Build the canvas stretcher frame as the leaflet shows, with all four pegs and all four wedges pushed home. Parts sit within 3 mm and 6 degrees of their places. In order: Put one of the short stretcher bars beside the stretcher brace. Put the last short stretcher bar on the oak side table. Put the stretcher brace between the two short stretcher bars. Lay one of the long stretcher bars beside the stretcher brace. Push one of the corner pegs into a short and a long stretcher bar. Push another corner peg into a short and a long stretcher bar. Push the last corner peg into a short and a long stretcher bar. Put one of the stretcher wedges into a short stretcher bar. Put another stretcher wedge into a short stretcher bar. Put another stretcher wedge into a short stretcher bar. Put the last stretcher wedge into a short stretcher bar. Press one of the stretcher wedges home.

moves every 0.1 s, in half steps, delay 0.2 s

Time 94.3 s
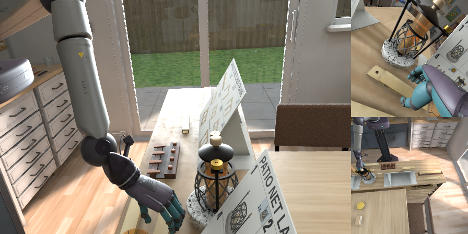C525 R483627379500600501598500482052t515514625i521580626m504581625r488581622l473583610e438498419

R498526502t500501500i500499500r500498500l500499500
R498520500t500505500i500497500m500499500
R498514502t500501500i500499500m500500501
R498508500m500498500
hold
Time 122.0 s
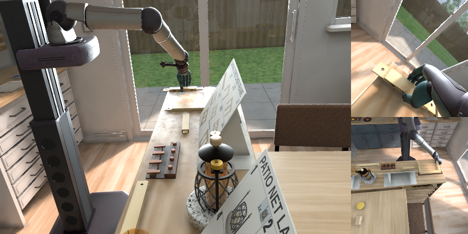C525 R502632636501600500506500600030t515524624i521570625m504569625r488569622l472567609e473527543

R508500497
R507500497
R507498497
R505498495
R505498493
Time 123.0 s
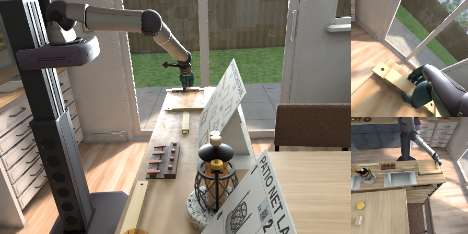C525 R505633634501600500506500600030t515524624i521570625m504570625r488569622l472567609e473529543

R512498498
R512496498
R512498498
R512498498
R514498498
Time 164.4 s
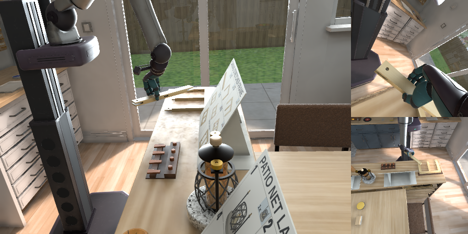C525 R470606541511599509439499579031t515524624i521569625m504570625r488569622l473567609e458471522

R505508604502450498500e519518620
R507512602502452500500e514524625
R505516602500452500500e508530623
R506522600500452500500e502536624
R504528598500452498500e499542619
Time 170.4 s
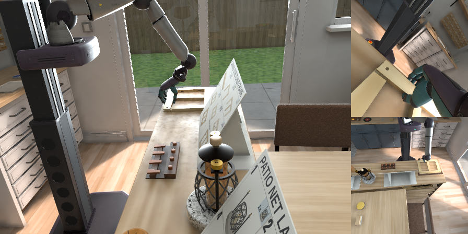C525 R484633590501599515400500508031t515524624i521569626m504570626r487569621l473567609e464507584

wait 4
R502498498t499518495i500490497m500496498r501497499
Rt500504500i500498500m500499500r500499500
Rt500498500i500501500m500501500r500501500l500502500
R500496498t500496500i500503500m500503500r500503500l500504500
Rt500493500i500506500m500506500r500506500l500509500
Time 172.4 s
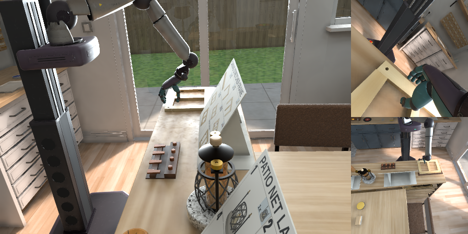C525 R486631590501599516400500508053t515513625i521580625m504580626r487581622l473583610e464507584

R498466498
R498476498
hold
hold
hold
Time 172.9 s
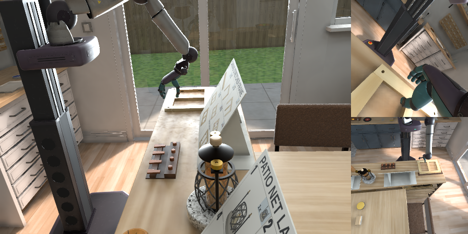C525 R486625590502599515400500508053t515513625i521580625m504580626r487581622l473583610e463501584

hold
Ri500501501
Rt500494501i501507501m500504500r500494498l500498500
Rt500485501i502515501m501513501r501477488l502483498
Rt500479499i502521499m502521500r502461465l506462484
Rt500481497m502521499r502467451l506459462
Ri501510498r501484460l503476457
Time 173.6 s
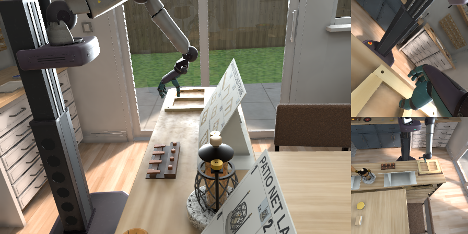C525 R486624590501599515400500508073t515503626i522592627m504589626r488565614l474572609e463500584

Rt500495499
Rr501500494l500501486
hold
Rr501500498l501499497
Rr500501499l501500498
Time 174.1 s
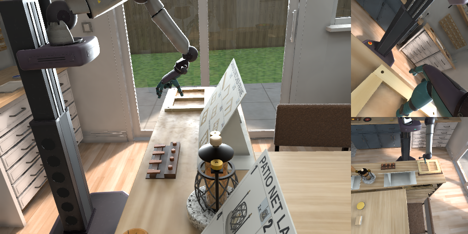C525 R485624590501599515400500508096t515488623i523604625m506606625r490540568l478539562e463500584

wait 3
R497482490500504498500t500511501i500488500m500488500
R497466479500510500500e501466482
R498454461498522500500t500514501i500489500m500488500
R497454441498530502500t500512500i500489500m500488500
R497458421496540501500t500513500i500487500m500488500
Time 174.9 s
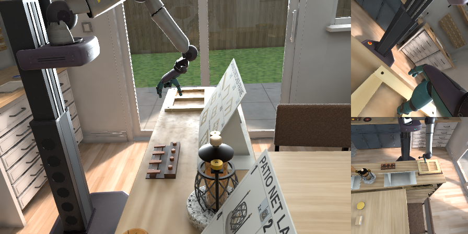C525 R486622589502599515400501510084t515496624i523594626m506597625r490540566l479539560e463498584

R498462405496544501500t500513500i500488500m500488500
R499468395496546501500t500512500i500488500m500488500
R500474389496546501500t500510500i500488500m500488500
R502478387498546502500t500509500i500490500m500488500
R503480383498548502500t500508500m500495500
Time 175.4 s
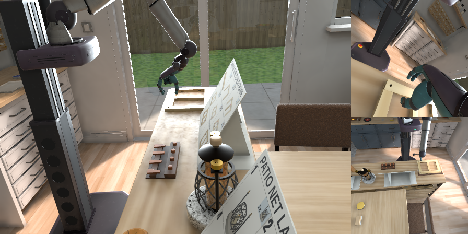C525 R486614573505599512407500536048t515515624i523577625m506579625r490540566l479539560e464489573

R503482381498548502500t500503500m500496500
R502486379495548503500t500503500e512494417
R504490379495546503500t500505499i500497499m500496499r500500499
R504494377497546504500t500501500i500499500m501500500r499500500
R506496378497546504500t500501500i500501500r499500500
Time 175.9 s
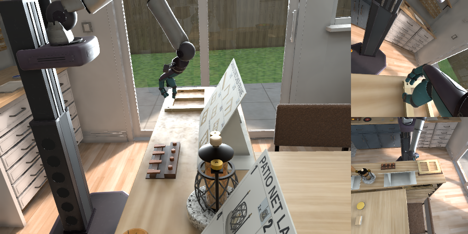C525 R487610549507599508424500565028t515524625i523567625m506568625r490540566l479539560e467485558

R506498378497548504500t500499500i500501500r500500501
R506502378497548504500r501500500
R506504378497548504500m499500500
R506508380497546504500
R506512380497546504500
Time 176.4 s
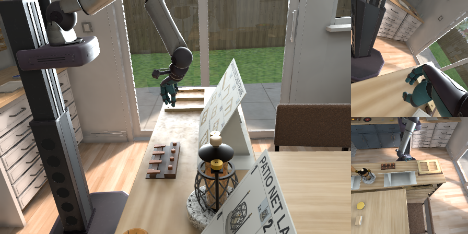C525 R488609523505600503451500587026t515527624i523567625m507568625r490540566l479539559e469488540

R507516382499546504500
R505520382499548504500
R507524384500548502500
R506530388498546502500e481550410
R505534398500544502500
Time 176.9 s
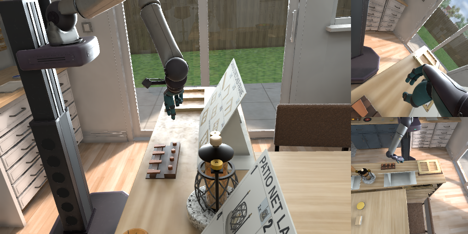C525 R490612498503600501482499598026t515526624i523567625m506568625r491540566l479539559e468496522

R505538412499540504500
R504538434500530502500
R503538454498518500500
R500526476498508500500
hold
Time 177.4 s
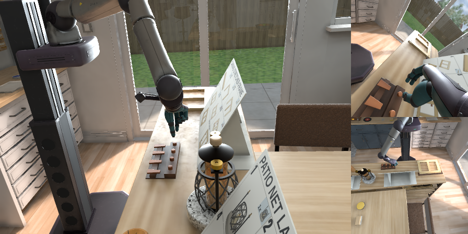C525 R491620478500600501513499599026t515526624i523567625m506568625r491540566l479539559e464507506

hold
hold
hold
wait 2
R499498504
hold
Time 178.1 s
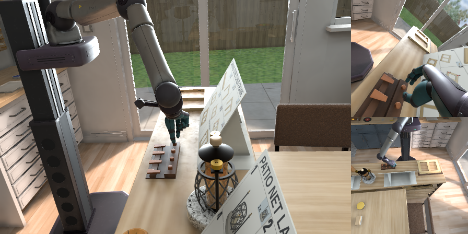C525 R491623474500600500516500599026t515526624i523567625m506568625r491540566l479539559e463510504

hold
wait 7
R495500503
R493502507500502500500
R493506507
R495508505
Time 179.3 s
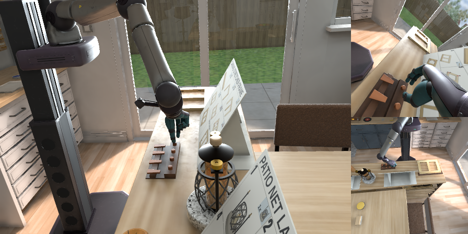C525 R491623475500600500516500599026t515526624i523567625m506568625r491540566l479539559e463510504

R498514502
R498518500
R500520500
R500518500i500501500
R498514502t501504499i500499500m500498499r499500499
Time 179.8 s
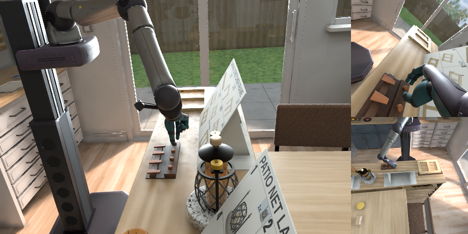C525 R491626475500600500517500599026t515526624i523567625m506568625r491540566l479539559e463512504

R498510502t500501500m500498500r499500500
Rt500504500m500498500
Rt501508498i500497499m500496499r500500497l500500498
Rt500498500i500501500m501500500r501500500l500500501
Rt500501500i500499500m500499500l501500500
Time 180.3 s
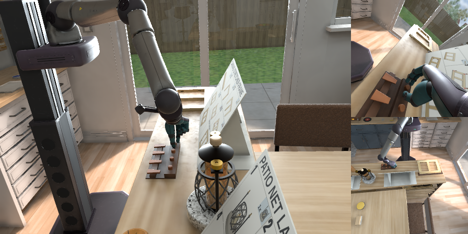C525 R491629475500600500517500599022t515529624i523566625m506566625r490540566l479539559e463514503

Rt499499502i500499501m500497501r500500502l500500501
Ri500497501
Rt500503500i500497500m500496500
Rt500505500i500495500m500495500
Rt500505500i500495500m500495500
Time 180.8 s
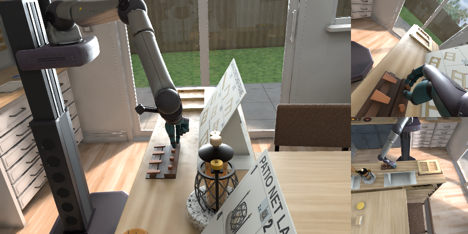C525 R491629475500600500517500599016t515531625i523564626m506561625r490540566l479539559e463514503

Rt500504500i500495500m500495500
Rt500500499i500494500m500497500
Rt500506498i500498499m500498499r500500499
Rt501512496i499496498m500496497r500500497l501501498
Rt502517495i499495498m500495497
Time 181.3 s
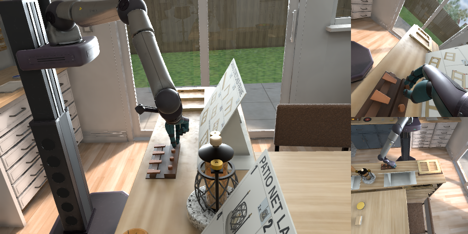C525 R491628475500600500517500599009t515534625i524558626m506556626r490540566l478539560e463514503

Rt502515495i499494497r500500497l501500497
Ri498493497m500494497r500500497l500500498
Rt501512496i498492497r500500497l500500498
Rr500500497l500500498
Rt501508497i499494498m499496498r500500497l501501498
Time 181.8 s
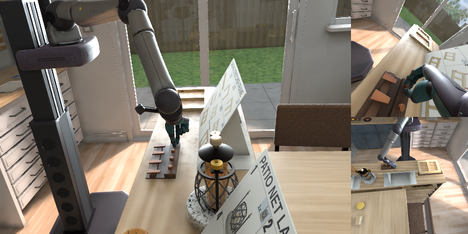C525 R491629475500600500517500599006t515537624i524559625m506556625r490540562l479540556e463514503

Rl500501498
Rr500501497l500501498
Rm500497499l500500498
R498494502
R498490502i499494498r499501499l500501498
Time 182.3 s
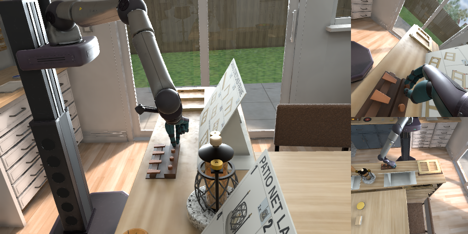C525 R491629475500600500517500599006t515537624i524559625m506556624r490540558l479541553e463514503

R498484502
R498478500t501510497m500496498r500502499
R498472500i498493498
R497466504r500502499
R496456514
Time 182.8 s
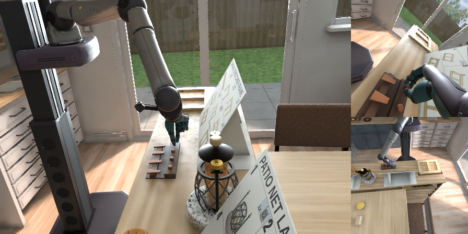C525 R491626475500600500517500599006t515537624i524559625m506556625r490542556l478542551e463513504

R496450530t501511497
R493454560i499492497
R491462592502500500500
R489474618e513434565
R487482631e512438570
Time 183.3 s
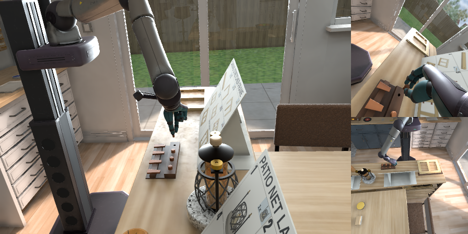C525 R490618481500600500517500599006t515537624i524559625m506556625r490543556l478542551e465504508

R486490637502500498500
R486494639t502512496
R486496639m500495498
R486496639504498501500t502513496
R484496639
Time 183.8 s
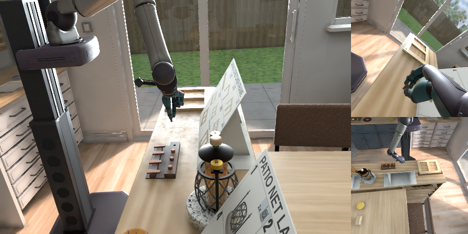C525 R488615508501600501517499598006t515537624i524559625m506556625r490543556l478542551e467491522

R484496639i498492497
R486496639502500500500
R486498639
R486502637502500498500
R486508635
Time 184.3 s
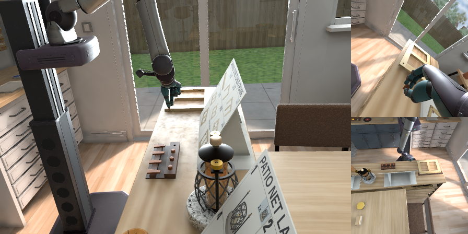C525 R486614537500600502517498599005t515537624i524559625m506556625r490543556l478542551e467484538

R488518626502500498500
R490528612
R490536579502500500500
R495538550
R497528522
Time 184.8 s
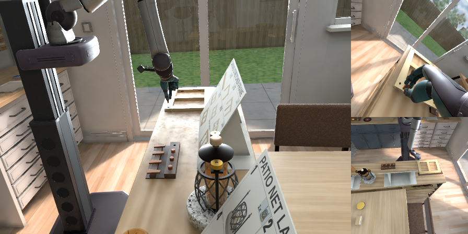C525 R484618564501600503517497599005t515537624i524559625m506556625r490543556l478542551e466482550

hold
hold
hold
hold
hold
hold
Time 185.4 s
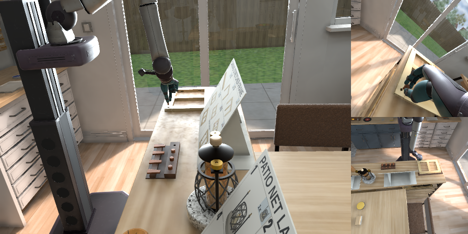C525 R483622569501600504517496599005t515537624i524559625m506556625r490543556l478542551e468486553

R499500496
hold
hold
hold
Rt503513496i498491497
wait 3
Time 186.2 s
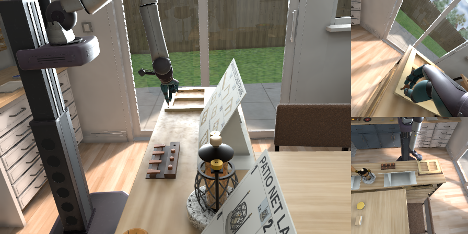C525 R483622568501600504517496599006t515537624i524559625m506556625r490543556l478542551e468486553

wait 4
R496500497
R496504497
R496508497
R496510499
R498512500
R498512500
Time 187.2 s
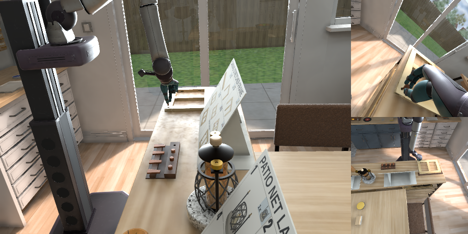C525 R483623568501600504517496599006t516537624i524559625m506556625r490543556l478542551e468487552

R498512498
R496510497
R496510497
R498510498
R498510498
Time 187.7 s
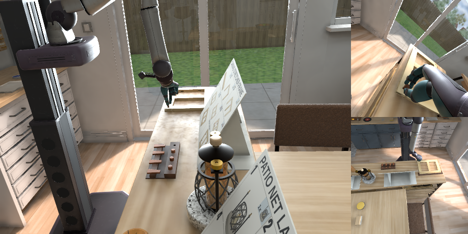C525 R483626568501600504517496599006t516537624i524559625m506556625r490543556l478542551e469489552

R498512500
R498512500
R498512500
R498510500
hold
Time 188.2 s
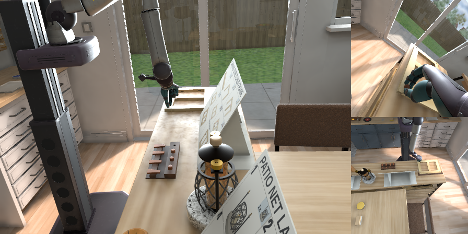C525 R483628568501600504517496599006t516537624i524559625m506556625r490543556l478542551e470492552

R498498500
hold
hold
hold
Rt501513495m500496498
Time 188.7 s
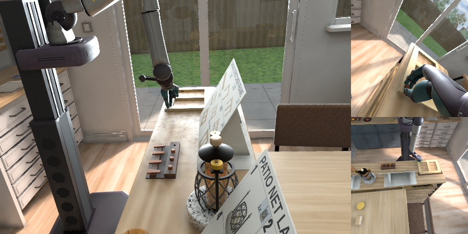C525 R483629568501600504517496599006t516537624i524559625m506556625r490543556l478542551e470492552

hold
Rt501509497i498492498m500497499
Rt501503499i499497499m500499499
Rt500499500i500501500m500501500
Rt500497500i500503500m500503500
Rt500495500i500505500m500505500
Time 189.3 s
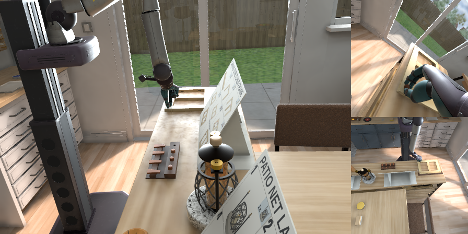C525 R483629568501600504517496599006t515537624i524559626m506556625r490543556l478542551e470492552

Rt500490500i500510499m500511500r500498504l500498504
Rt500492500i500506499m500509500l500499503
Ri500502500r500498507l501498506
R498498500t500499500l501499503
R498496500l500500502
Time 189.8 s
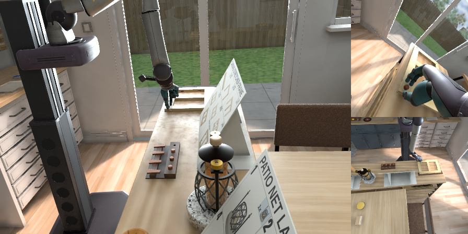C525 R483629568501600504517496599025t515527624i524568625m506566625r490542559l478540553e470492552

R498492500r500500502l500500502
R498486498r500500502l501499502
R498480498r500500502l501499503
R498472498
R498464500r500499501
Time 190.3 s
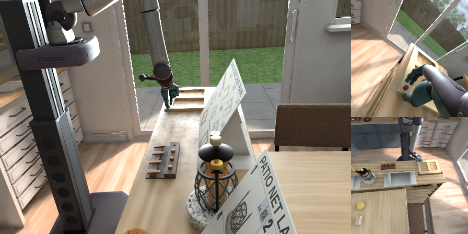C525 R483628568501600504517496599026t515526624i524567625m506568625r490541564l479539558e470492552

R498462486500502500500
R497466463500504500500
R500472429498510500500
R503478399498518500500
R504480379500526500500
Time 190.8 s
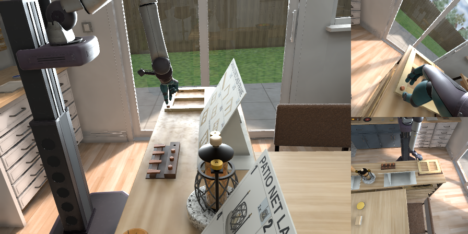C525 R483621567501600504517496598026t515526624i524567625m506568625r490540566l479539560e468485552

R503484369500530500500
R502486365500532502500
R504488365498532502500
R504488363498532500500
R504490365498532500500
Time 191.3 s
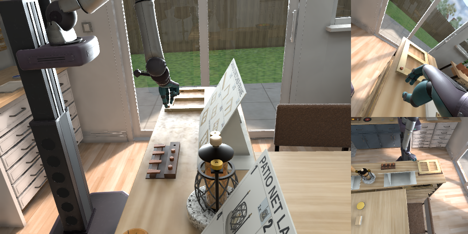C525 R484618543501600503534497594026t515526624i524567625m506568625r490540566l479539560e467483539

R502490363500532500500
R504490363500532500500
R504492365500532500500
R506492365498534502500
R504494365498534502500
